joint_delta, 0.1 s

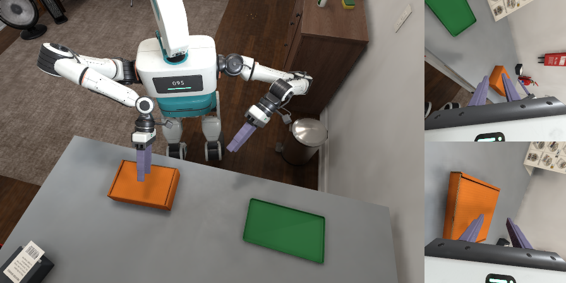R joints 144 24 -126 125 -103 68 14, 508 -137 158, 73 -15 -67, 67 -3 74, 66. L joints 50 73 -17 124 104 -69 -92, 450 201 216, 51 -65 -56, 38 -42 83, 38. Torso joints 213. Base. Camera 824 123 934, -49 0 -87, 6 100 -3

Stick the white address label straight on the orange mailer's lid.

R465541480482449545500492 L498501500501500502499500 B500500500
